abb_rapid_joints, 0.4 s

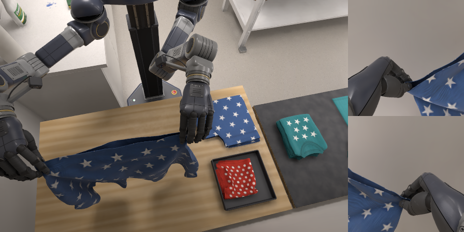R joints 50 93 -42 61 86 -56 -15, 686 -327 1361, 63 24 -74, 70 26 67, 0, tips 16 38 125, 22 52 126, 4 48 125, -13 47 122, -28 49 109. L joints -34 84 31 75 -14 -70 -25, 685 20 1361, 66 -24 -71, -66 24 -71, 0, tips 15 -42 124, 22 -51 126, 4 -47 125, -13 -47 122, -28 -49 110. Torso joints 609. Base. Camera 828 -49 1852, -39 10 -92, 22 97 1
T_ROB_R: MoveAbsJ [49.9,93.5,-42.5,61.3,86.2,-55.5,-14.9], vmax, fine, tool0;
T_ROB_R: g_MoveTo 0.0;
T_ROB_R: Set_thumb [16.3,37.5,124.7];
T_ROB_R: Set_index [22.0,51.5,126.1];
T_ROB_R: Set_middle [3.6,47.7,125.3];
T_ROB_R: Set_ring [-12.8,46.6,121.8];
T_ROB_R: Set_little [-27.9,49.2,109.3];
T_ROB_L: MoveAbsJ [-34.4,84.5,31.0,75.1,-14.5,-70.4,-25.2], vmax, fine, tool0;
T_ROB_L: g_MoveTo 0.0;
T_ROB_L: Set_thumb [15.3,-41.7,124.3];
T_ROB_L: Set_index [21.6,-51.3,126.0];
T_ROB_L: Set_middle [3.9,-47.1,125.5];
T_ROB_L: Set_ring [-12.9,-47.3,121.5];
T_ROB_L: Set_little [-28.0,-49.1,109.6];
Set_torso [609.0];
Set_base [0.0,0.0,0.0];

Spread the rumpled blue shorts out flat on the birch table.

T_ROB_R: MoveAbsJ [45.9,94.7,-42.1,54.6,86.3,-54.6,-18.8], vmax, fine, tool0;
T_ROB_R: g_MoveTo 0.2;
T_ROB_R: Set_thumb [21.1,79.5,100.4];
T_ROB_R: Set_index [17.8,24.8,112.8];
T_ROB_R: Set_middle [5.5,36.9,118.9];
T_ROB_R: Set_ring [-12.8,46.5,121.8];
T_ROB_R: Set_little [-27.7,49.5,109.3];
T_ROB_L: MoveAbsJ [-32.1,85.8,31.2,69.1,-13.4,-66.5,-25.1], vmax, fine, tool0;
T_ROB_L: g_MoveTo 0.6;
T_ROB_L: Set_thumb [21.4,-81.4,99.6];
T_ROB_L: Set_index [18.2,-25.9,112.9];
T_ROB_L: Set_middle [4.9,-35.1,118.4];
T_ROB_L: Set_ring [-12.8,-48.0,121.4];
T_ROB_L: Set_little [-27.1,-49.9,109.5];
Set_base [-23.6,0.0,-0.1];
